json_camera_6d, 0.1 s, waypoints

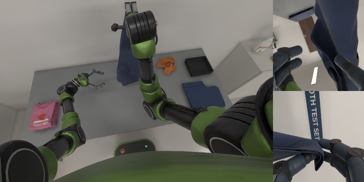R -28 -336 531, -18 -86 48, 0 -49 -87, 0, tips 0 -5 141, 12 8 145, -12 7 144. L -231 -82 852, 97 -9 23, -10 -99 4, 54, tips 0 36 145, 12 -35 146, -12 -35 146. Base. Camera 1027, 0 -44 -90
{"right": {"position": [-0.028, -0.336, 0.531], "rotation": [-0.984, 0.158, -0.084, -0.004, -0.486, -0.874], "gripper": 0.000, "thumb": [0.000, -0.005, 0.141], "index": [0.012, 0.008, 0.145], "middle": [-0.012, 0.007, 0.144]}, "left": {"position": [-0.231, -0.082, 0.852], "rotation": [-0.227, 0.058, 0.972, -0.099, -0.994, 0.036], "gripper": 0.054, "thumb": [0.000, 0.036, 0.145], "index": [0.012, -0.035, 0.146], "middle": [-0.012, -0.035, 0.146]}, "base": [0.000, 0.000, 0.000]}

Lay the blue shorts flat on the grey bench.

{"right": {"position": [-0.028, -0.336, 0.530], "rotation": [-0.984, 0.158, -0.084, -0.003, -0.486, -0.874], "gripper": 0.000, "thumb": [0.000, 0.013, 0.131], "index": [0.012, -0.009, 0.137], "middle": [-0.012, -0.009, 0.136]}, "left": {"position": [-0.228, -0.095, 0.845], "rotation": [-0.083, 0.190, 0.978, -0.161, -0.971, 0.175], "gripper": 0.054, "thumb": [0.000, 0.036, 0.145], "index": [0.012, -0.035, 0.146], "middle": [-0.012, -0.035, 0.147]}, "base": [0.000, 0.001, 0.000]}
